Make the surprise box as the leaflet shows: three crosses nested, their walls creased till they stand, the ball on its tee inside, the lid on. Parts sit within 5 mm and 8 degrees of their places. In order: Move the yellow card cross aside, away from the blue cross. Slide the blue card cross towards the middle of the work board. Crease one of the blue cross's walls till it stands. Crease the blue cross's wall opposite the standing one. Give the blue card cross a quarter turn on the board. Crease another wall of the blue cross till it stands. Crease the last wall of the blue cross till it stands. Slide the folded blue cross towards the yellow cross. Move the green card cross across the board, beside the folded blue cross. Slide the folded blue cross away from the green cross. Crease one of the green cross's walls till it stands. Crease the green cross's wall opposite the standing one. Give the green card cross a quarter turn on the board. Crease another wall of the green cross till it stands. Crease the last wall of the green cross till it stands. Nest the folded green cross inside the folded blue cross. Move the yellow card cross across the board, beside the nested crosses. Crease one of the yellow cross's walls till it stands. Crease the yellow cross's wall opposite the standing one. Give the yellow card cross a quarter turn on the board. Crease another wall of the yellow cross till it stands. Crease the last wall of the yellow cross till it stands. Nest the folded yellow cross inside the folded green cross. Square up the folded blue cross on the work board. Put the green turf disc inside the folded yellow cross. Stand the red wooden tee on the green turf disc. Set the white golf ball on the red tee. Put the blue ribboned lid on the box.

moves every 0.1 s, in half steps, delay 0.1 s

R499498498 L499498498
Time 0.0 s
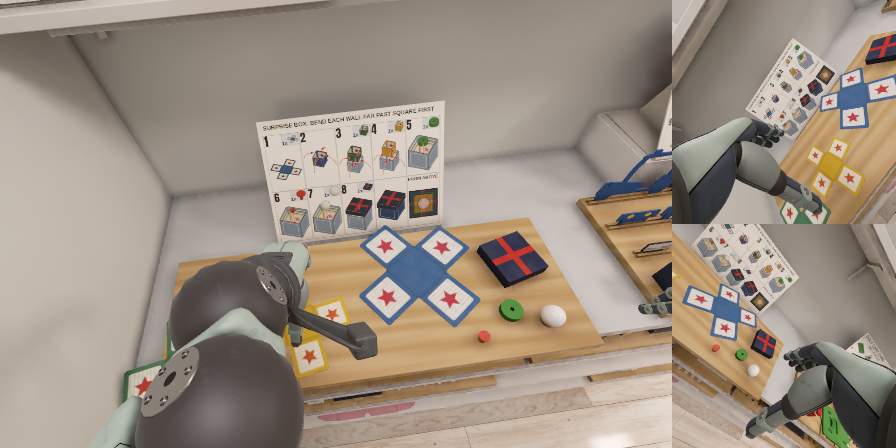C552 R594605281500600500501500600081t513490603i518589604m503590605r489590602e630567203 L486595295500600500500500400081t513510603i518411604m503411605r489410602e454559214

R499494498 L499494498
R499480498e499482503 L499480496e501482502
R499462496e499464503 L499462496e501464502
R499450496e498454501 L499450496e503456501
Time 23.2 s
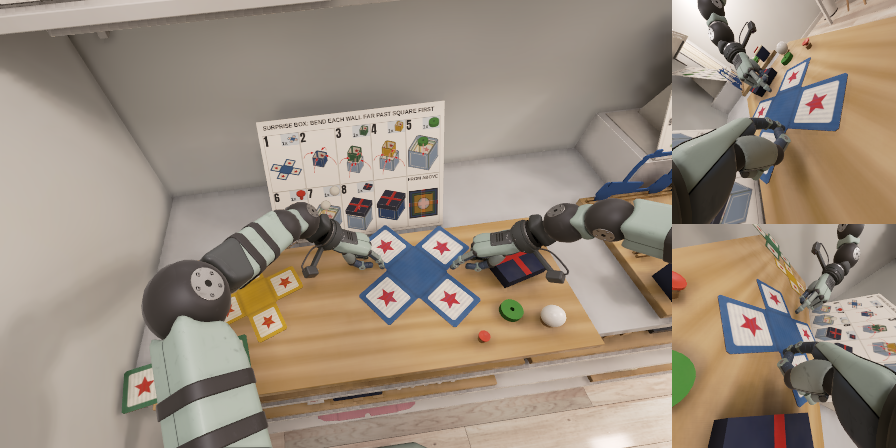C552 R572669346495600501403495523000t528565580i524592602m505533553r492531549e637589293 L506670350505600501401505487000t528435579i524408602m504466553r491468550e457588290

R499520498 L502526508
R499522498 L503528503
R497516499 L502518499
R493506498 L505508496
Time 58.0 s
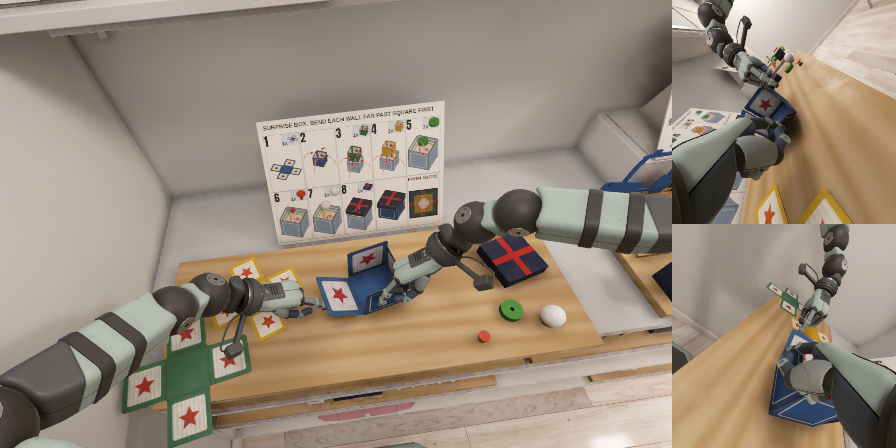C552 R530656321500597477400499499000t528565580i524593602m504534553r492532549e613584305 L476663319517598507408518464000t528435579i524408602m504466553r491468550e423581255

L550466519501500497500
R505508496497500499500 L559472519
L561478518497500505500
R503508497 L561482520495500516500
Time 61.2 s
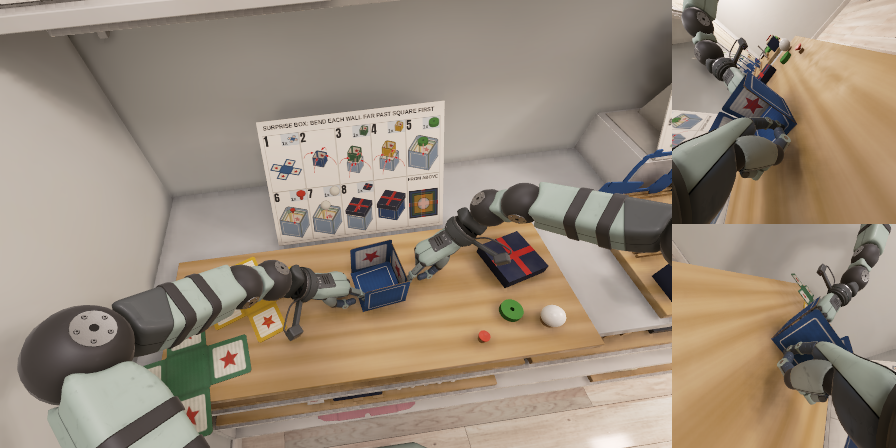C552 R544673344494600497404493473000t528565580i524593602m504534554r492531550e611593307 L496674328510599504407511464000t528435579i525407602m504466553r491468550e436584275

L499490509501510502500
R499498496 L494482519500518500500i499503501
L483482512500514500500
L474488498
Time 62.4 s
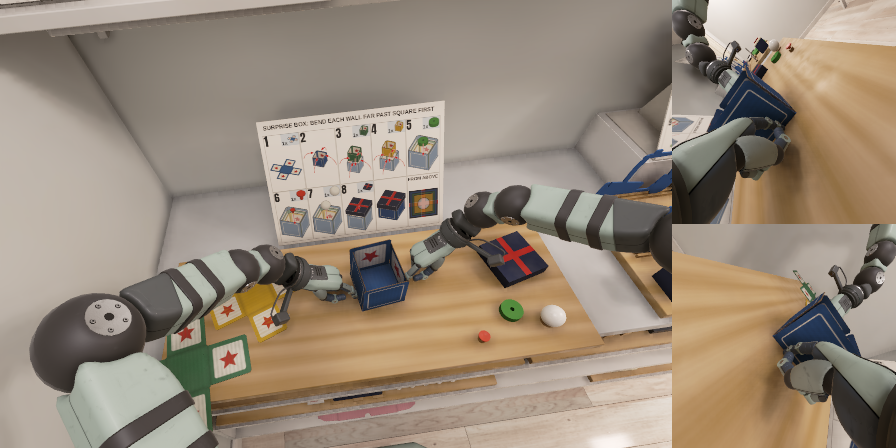C552 R542673344497600499404497474000t528565580i524592603m504534554r492531550e609592307 L490673332503600501403503474000t528435579i524409602m504466553r491468550e440581277

R458500520500512500500i501501499 L455500542500512500500
R456498521500512500500 L453500545500514500500i500499500
R456498519500514500500i501502499 L453500545500514500500i501498499
R461498517503514501500 L458498539500512500500i501497499
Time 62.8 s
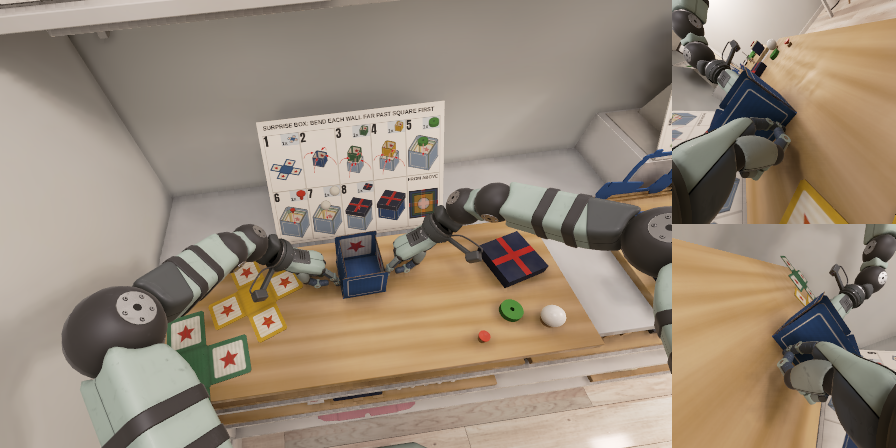C552 R531673350497600499401497484000t528565580i524591602m504534554r492531550e600595309 L479673343503600501401503485000t528435579i524410603m504466553r491468550e444587282

R485494507501508502500 L468492519501508497500
R507484496i500502499 L482482497
R513452494501500497500e513478496 L491452492499500504500
R506422494502500493500i499500500 L501424496499498511500i499500500
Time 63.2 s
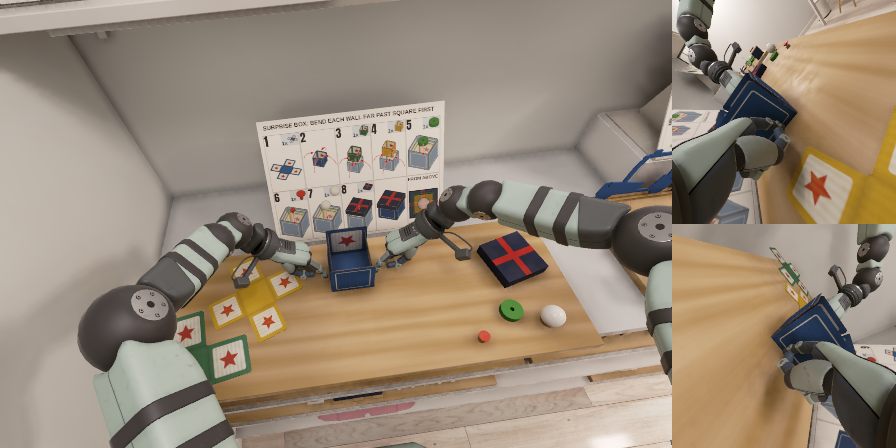C552 R530668351497600499401497488000t528565580i525593601m504534554r492531550e601593309 L473668345503600500401503488000t528435579i525407602m504466553r491468550e444586282

R501416496502500493500 L503418497
R497424497i500499501 L506424498i500501500
R491434499 L510434499i500501500
R480448496 L521446501
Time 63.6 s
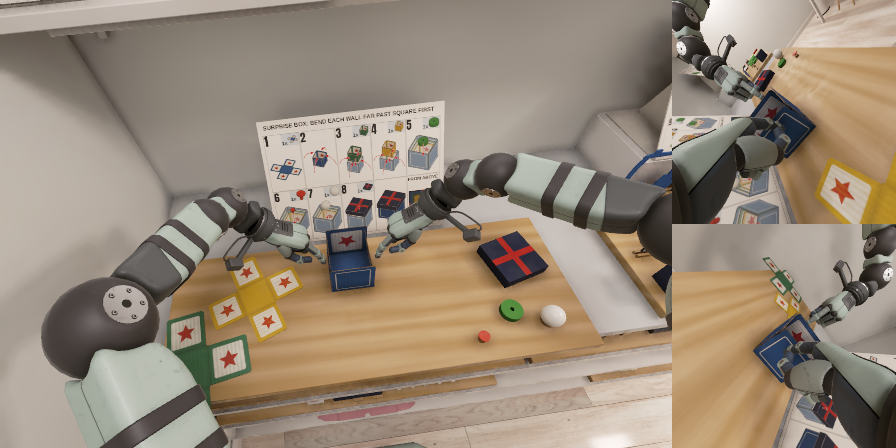C552 R529651350500600500401500488000t528565580i524593602m504534554r492531550e600583307 L474652345500600501401500487000t528435579i524408602m504466553r491468550e445575278

R453472492 L550472505
R436498491 L569498505
R456526493 L547526504
R492538496 L510538499
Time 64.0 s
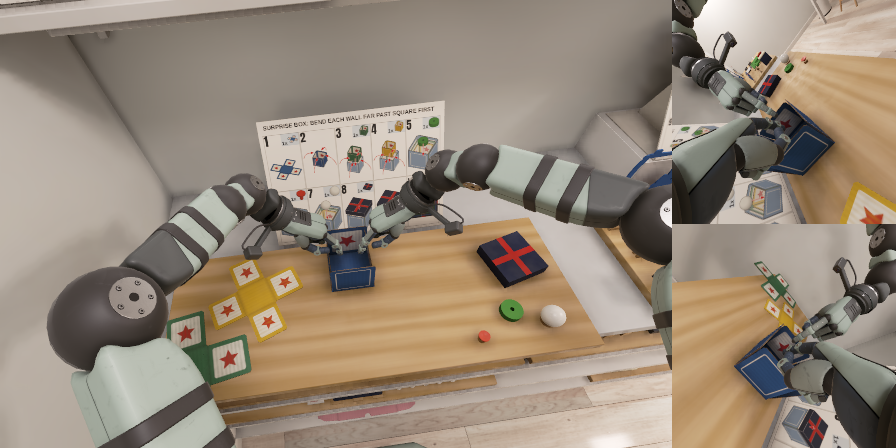C552 R519650349501600500401501488000t528565580i524592602m504534554r492531550e592583307 L485650346500600500401500487000t528435579i524408602m504466553r491468550e449574280

R545524502 L458524493
R582498507 L422496487
R562470503e542490493 L444470489
R522456497 L481456494
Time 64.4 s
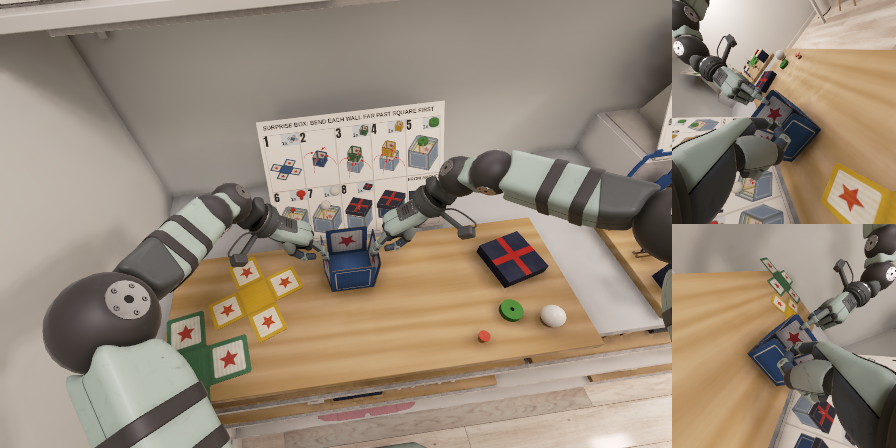C552 R530651350500600500401500488000t528565580i524592602m504534554r492531550e601582306 L474651345500600501401500487000t528435579i524408602m504466553r491468550e445575278

R501470497 L499468498
R500490500
hold
L501500497
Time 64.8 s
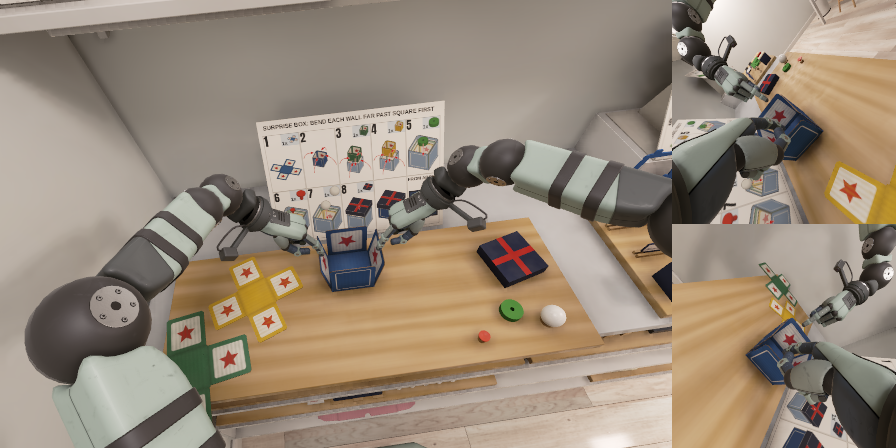C552 R530647350500600500401500488000t528565580i524592602m504534554r492531550e600581306 L474647345500600500401500487000t528435579i524408602m504466553r491468550e445573277

hold
hold
R503496495
R503496495 L501498496
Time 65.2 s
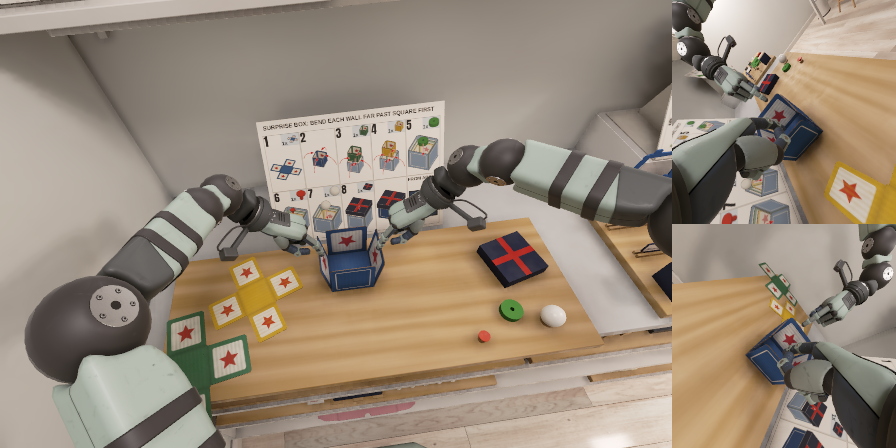C552 R530647350500600500401500488000t528565580i524592602m504534554r492531550e601580306 L474647345500600500401500487000t528435579i524408602m504466553r491468550e445573277

R501498496
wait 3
Lt500501502m500501501
Lt499513513i498500501m500502511r500502504
Lt494537525i496504502m500492534r500501523
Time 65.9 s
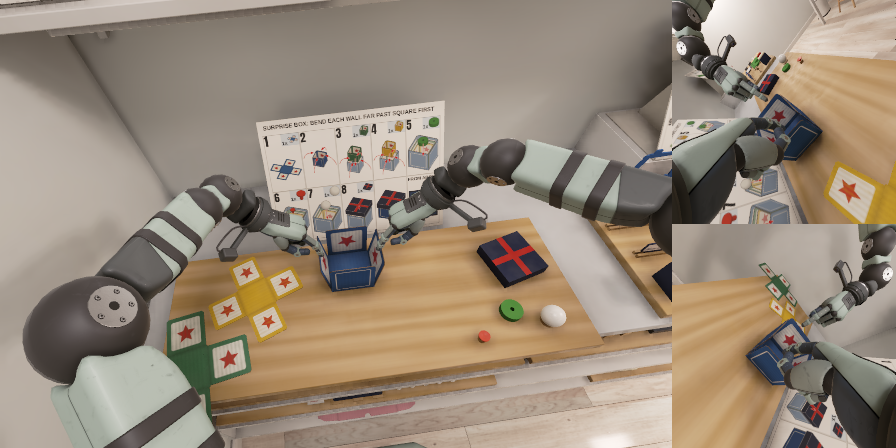C552 R530647350500600500401500488000t528565580i524592602m504534554r492531550e601580306 L474647345500600500401500487000t528435580i524408602m504466554r491468550e445573277

Lt491557524i494504502m499465548r499483546
Lt488558514i495505502m499445540r498453548
Lt490541504m499451521r498446532
Lt492527497
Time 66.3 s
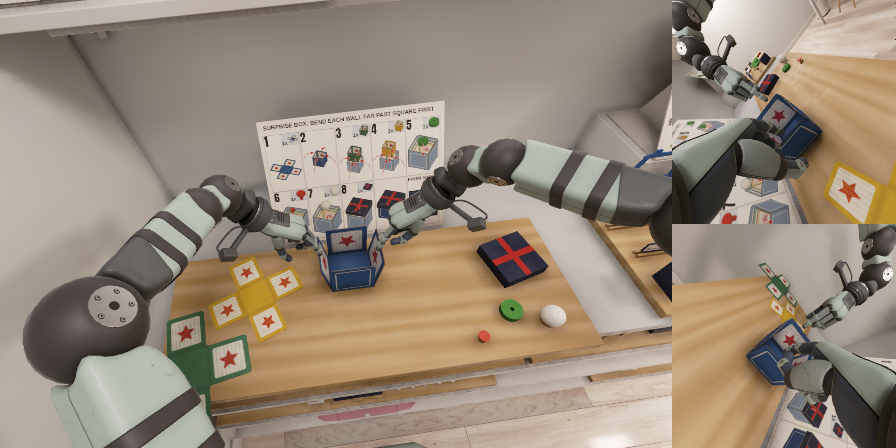C552 R530647350500600500401500488000t528565580i524592602m504534554r492531550e601580306 L474647345500600500401500487057t518491607i518412604m503430605r490445600e445573277

Lt496514497i500499500m500489499r500482500
Lr500489498
Li500498500
Lm500499500r500494499
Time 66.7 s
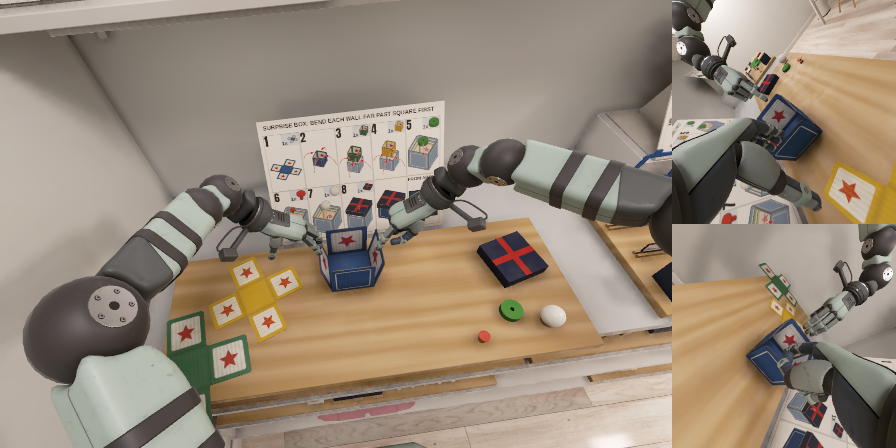C552 R530647350500600500401500488000t528565580i524592602m504534554r492531550e601580306 L474647345500600500401500487081t513509604i518412604m503411605r490416603e445573277

L501498496i500502501m500501500r500500499
L482502470t500498501i500501501r500501500
L453508433500496500500t500501500m500501500r500501500e455486452
L437510409500492500500t500498500i500501500m500501500e442482431
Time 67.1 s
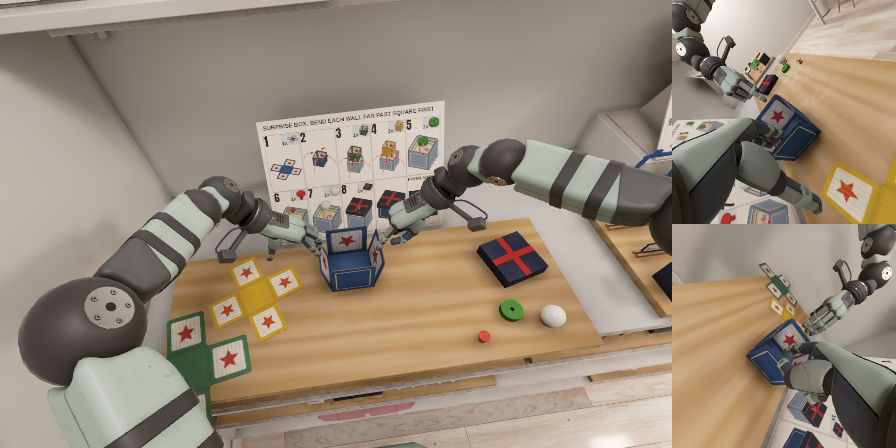C552 R530647350500600500401500488000t528565580i524592602m504534554r492531550e601580306 L471648341500600500401500487081t513509604i518413605m503412605r490412602e440571271

L432512400500492500500t500499500i500499500e446482423
L433512404500492500500e453488425
L436512407500494500500e458492423
L436512407498494501500e465494423
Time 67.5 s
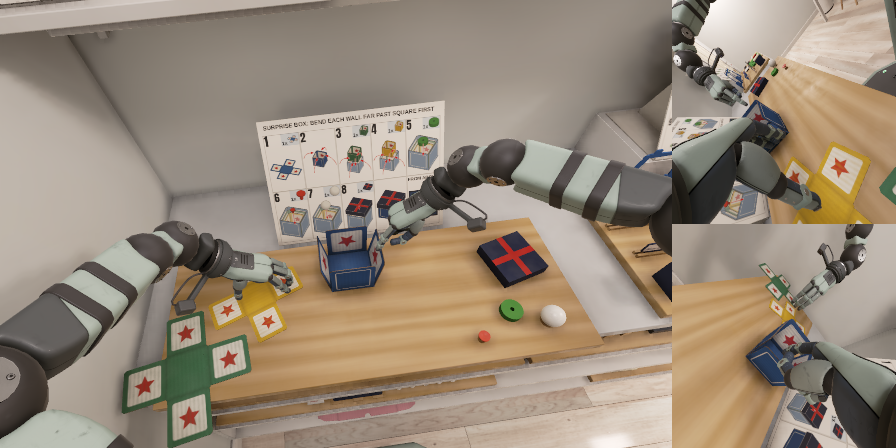C552 R530647350500600500401500488000t528565580i524592602m504534554r492531550e601580306 L456651320501600501402501481081t513508604i518414605m503412605r490412602e429567253

L436512405498492501500
L434512406500492500500
L433512404500492500500
L436512407499494503500e498486442
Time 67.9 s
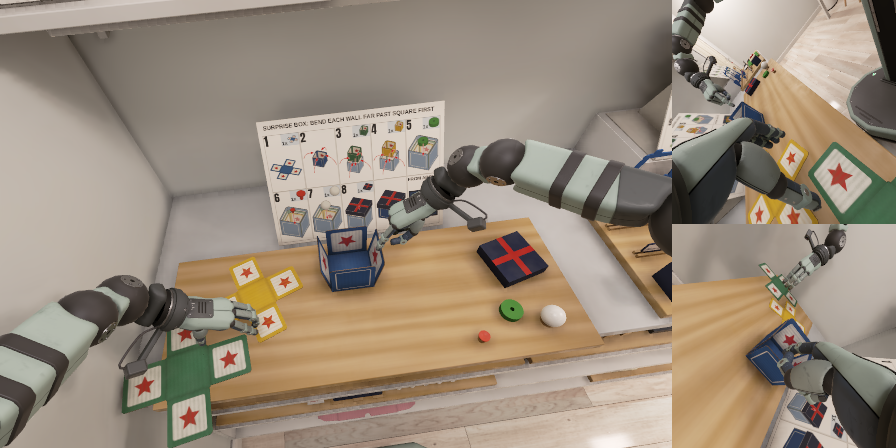C552 R530647350500600500401500488000t528565580i524592602m504534554r492531550e601580306 L444654302502600501403502476081t513508604i518414605m503412605r490412602e424567239

L439514408499494503500e521462474
L444524417498494501500e527460506
L451538426498494501500e513486521
L464536447e502504520
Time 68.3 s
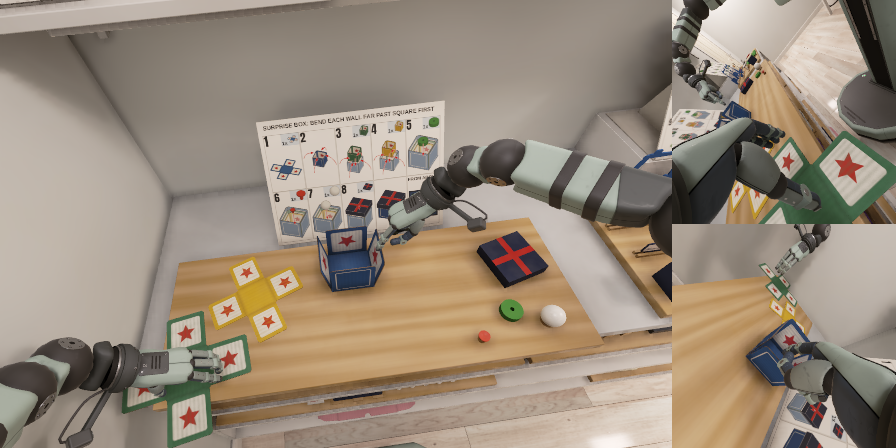C552 R530647350500600500401500488000t528565580i524592602m504534554r492531550e601580306 L429659281501600501404502471081t513508604i518414605m503412605r490412602e427561232

L484518476e497506511
Le497504505
hold
hold
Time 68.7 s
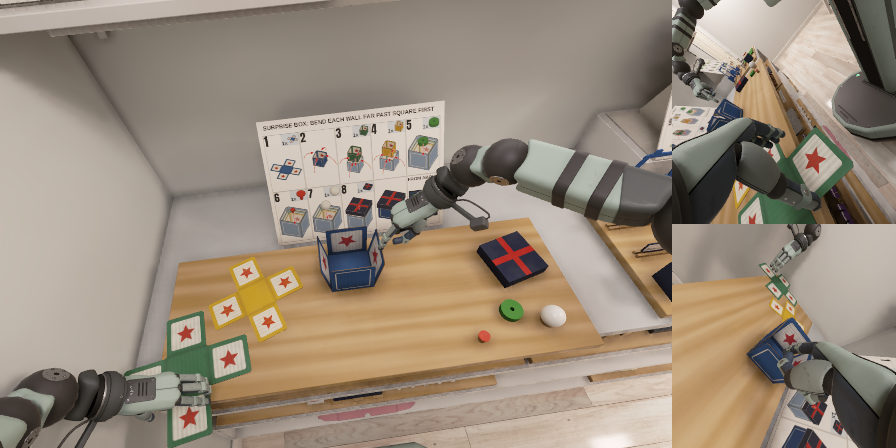C552 R531647350500600500401500488000t528565580i524592602m504534554r492531550e601580306 L427663277501600501405501470081t513508604i518414605m503412605r490412602e427561233

L499500503500482500500e500500500
L503498516500458500500e506492498
L510494524500444500500e511486503
L515492527501438497500e516480512
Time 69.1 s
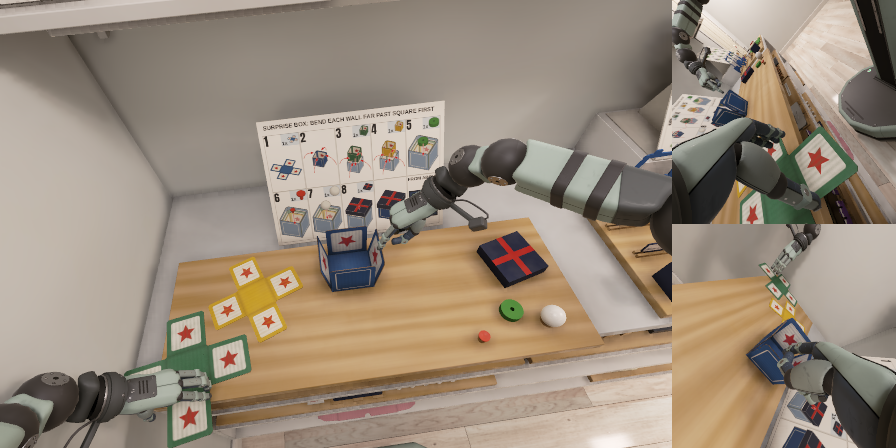C552 R530647350500600500401500488000t528565580i524592602m504534554r492531550e601580306 L427663279501600500413501452081t513508604i518414605m503412605r490412602e428559232

L518492530502438499500e523478524
L521492531500440500500e530476534
L520492529500440500500e535476543
L517492528502438499500e541478554
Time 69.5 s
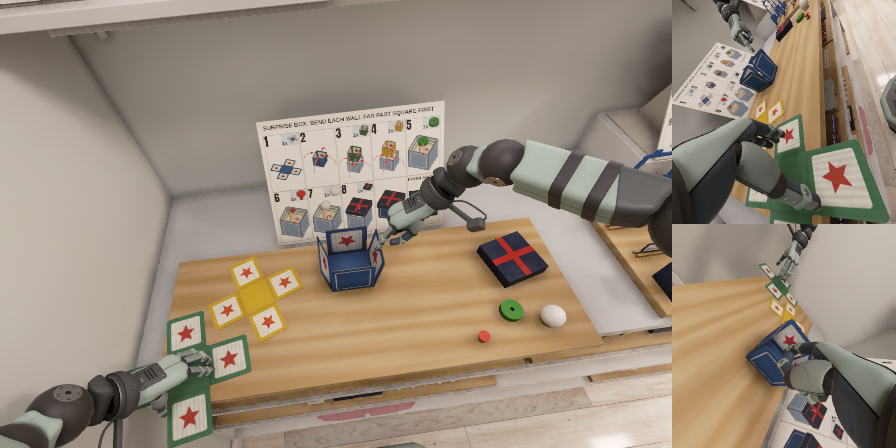C552 R530647350500600500401500488000t528565580i524592602m504534554r492531550e600580306 L430661285501600501439501421081t513508604i518414605m503412605r490412602e433555237

L515494527502438499500e549480566
L517494528500438500500e551482559
L518496530500438500500e546484544
L517496528503440501500e546486540
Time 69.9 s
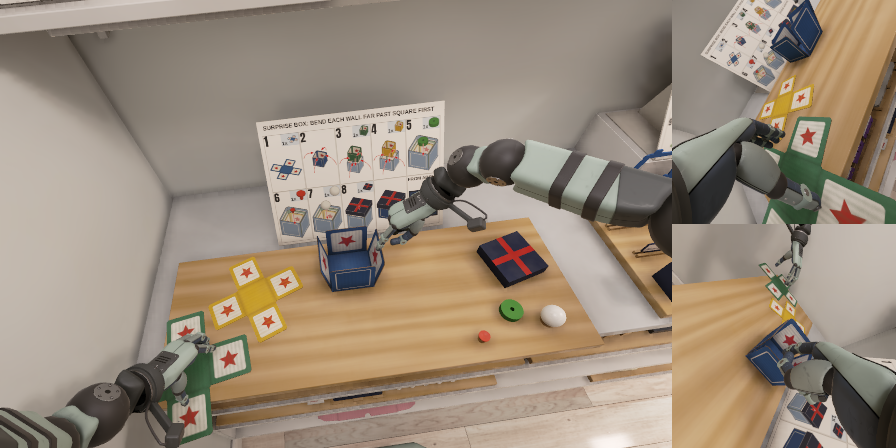C552 R530647350500600500401501488000t528565580i524592602m504534554r492531550e601580306 L433660292501600501487501401081t513508604i518414605m503412605r490412602e445549251

L516506524503444501500e547494548
L514522523500446500500e548508562
L510524518500462500500
L507512508500484500500
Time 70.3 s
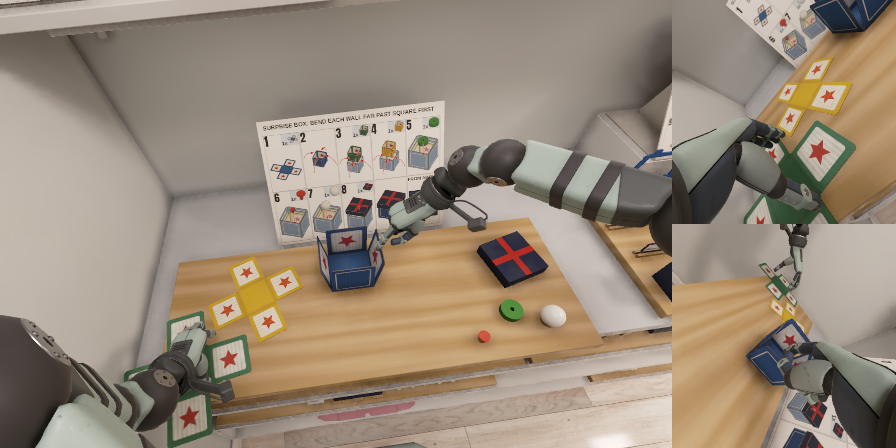C552 R530647350500600500401500488000t528565580i524592602m504534554r492531550e601580306 L436663298500600502528502404081t513508604i518414605m503412605r490412602e454550262

L502500499
hold
hold
L504508501
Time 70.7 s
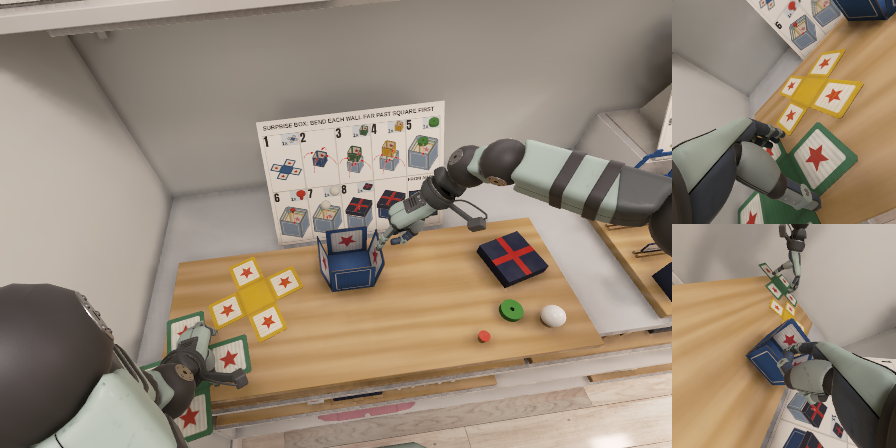C552 R530647350500600500401500488000t528565580i524592602m504534554r492531550e601580306 L436664298500600502531502405081t513508604i518414605m503412605r490412602e455550262

L509524503
L509530503
L504526501
L501520497
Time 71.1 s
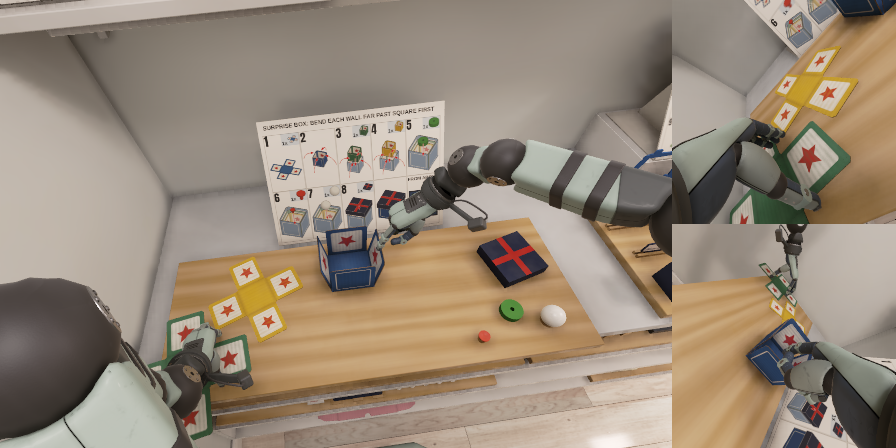C552 R530647350500600500401500488000t528565580i524592602m504534554r492531550e601580306 L437668299500600502531502405081t513508604i518414605m503412605r490412602e453553266

L501516497
L501508497
hold
hold
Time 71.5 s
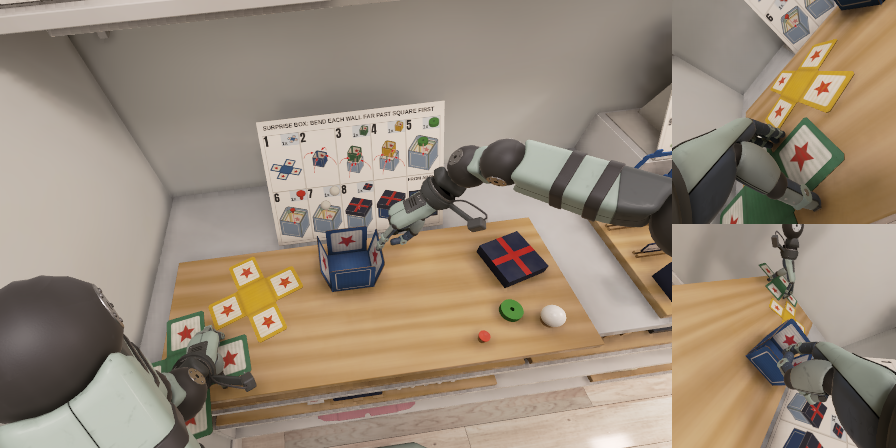C552 R530647350500600500401500488000t528565580i524592602m504534554r492531550e601580306 L437671299500600502531502405081t513508604i518414605m503412605r490412602e451556268

hold
L502502499
Lm500501501
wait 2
L502504499502500499500t500493501i500502500m500504500r500504500
L504504499504500501500t500490501i500506500m500508500r500507500
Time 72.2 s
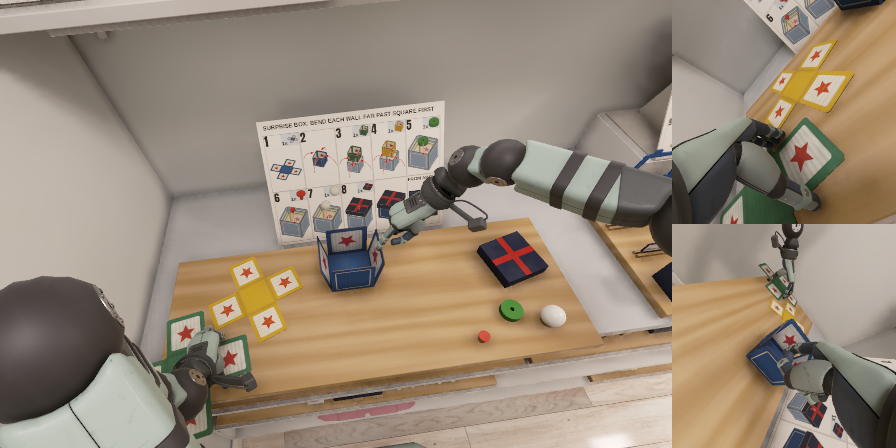C552 R530647350500600500401500488000t528565580i524592602m504534554r492531550e601580306 L438671299499600502531503405081t513508604i518414605m503413605r490412602e451557268

L503502497t500487501i500509500m501511500r500510500
Lt501484501i500508499m500512500r500511500
Li500508499m500511500r500511500
Lt501499500i500509500m500507500r500510500
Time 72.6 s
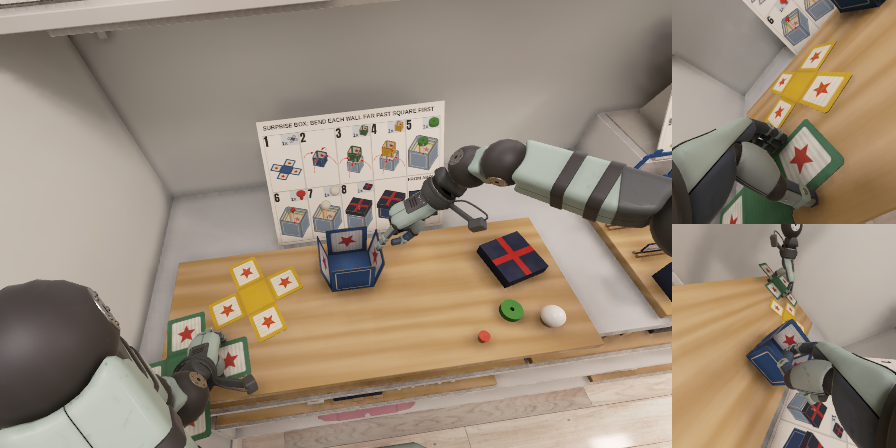C552 R530647350500600500401500488000t528565580i524592602m504534554r492531550e601580306 L438671299499600503531503405067t512503604i517424605m503422605r490423602e450557267

Li500505500m501500500r500505500
Lt501496501i500501500m500500499
R501498497 Lt501489501i500503500m500501500
L501498497t501488501
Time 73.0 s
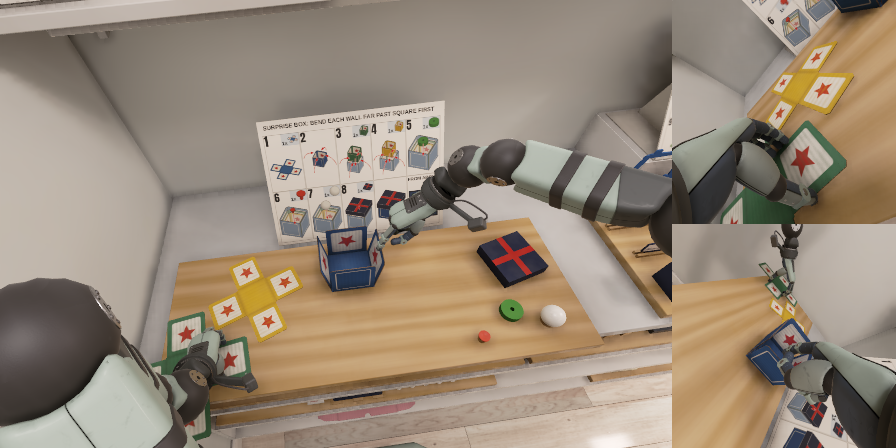C552 R530647350500600500401500488000t528565580i524592602m504534554r492531550e601580306 L438671300499600504531504405065t512503604i517428605m504424605r490430602e450557267

L499494498
L499488498t501491500i500503500m500502500r500501500
L501478497t500492500i500505500m500504500r500502500
L501470497t500492500i500506500m500505500
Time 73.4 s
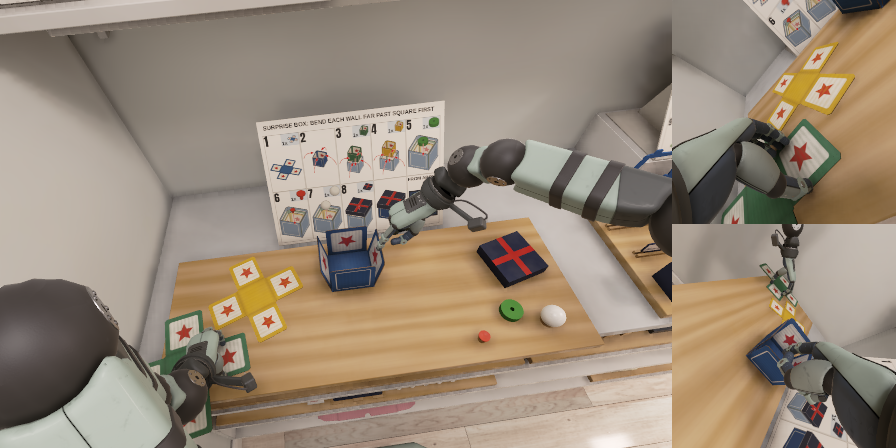C552 R530647350500600500401500488000t528565580i524592602m504534554r492531550e601580306 L438670300499600504531504405051t513492605i517431605m503426605r490430602e452554266

L501478497t500501500i500501500m500501500r500501500
Lt500501500i500498500m500502500
L501498497m500503500
hold
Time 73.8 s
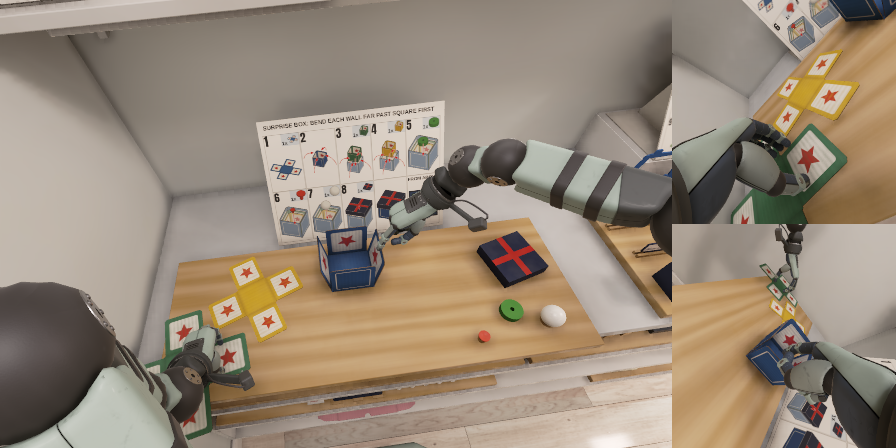C552 R530647350500600500401500488000t528565580i524592602m504534554r492531550e601580306 L438666299499600504531504405045t513489605i517434605m503429605r490432602e453552264

Lt500501500i500498500m500501500r500499500
Lt500505500i500495500m500496500r500495500
Lt500508500i500492500m500492500r500492500
Lt500511500i500489500m500489500r500489500
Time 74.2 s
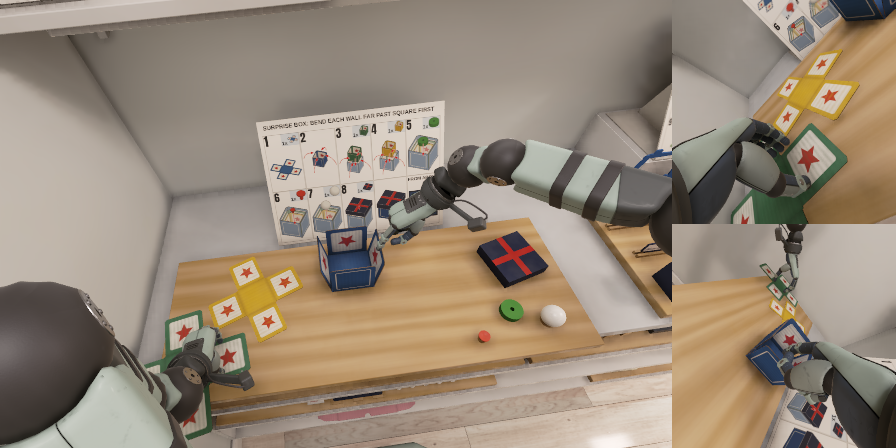C552 R530647350500600500401500488000t528565580i524592602m504534554r492531550e601580306 L438666299499600504531504405052t513493605i517428605m503428605r490428602e453552264

Lt500512500i500488500m500488500r500489500
Lt500512499m500488500r500488500
Lt500509499i500492500r500492500
Lr500495500
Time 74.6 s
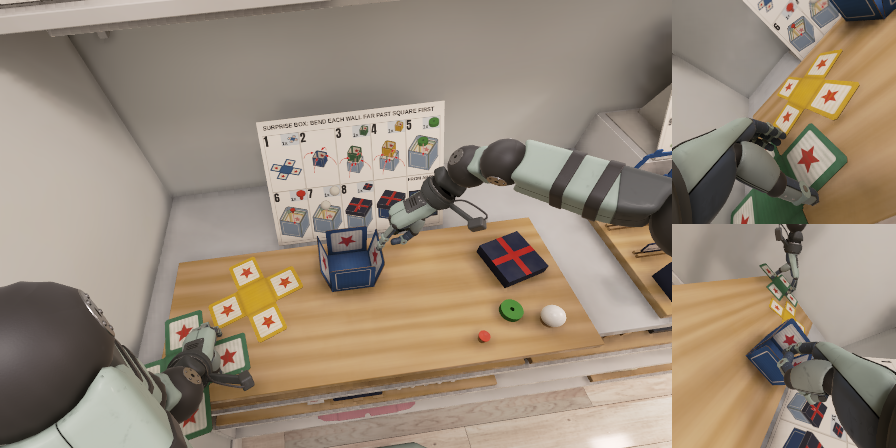C552 R530647350500600500401500488000t528565580i524592602m504534554r492531550e601580306 L438666299499600504531504405079t513507604i518416605m503414606r490414602e453552264

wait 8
L502500499
hold
hold
L499504503497498499500
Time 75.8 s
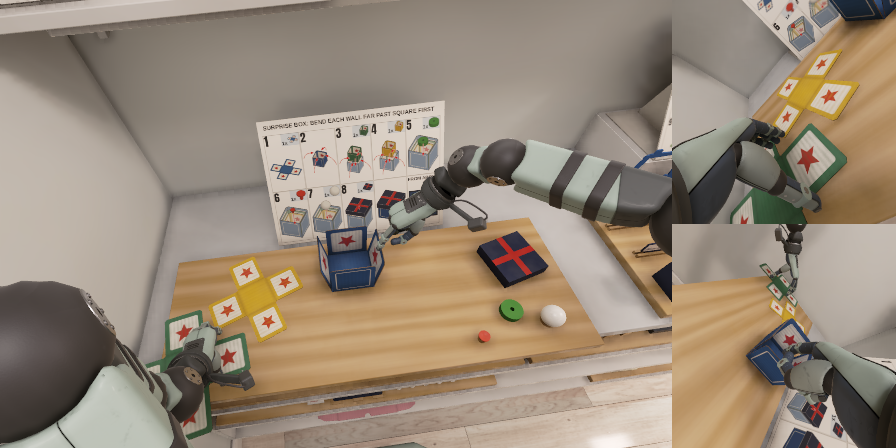C552 R530647350500600500401500488000t528565580i524592602m504534554r492531550e601580306 L438666300499600504531504405081t513509604i518413605m503413606r490412602e453552264

L496510508496496499500
L497516505
L500520500
R501498497 L501520497
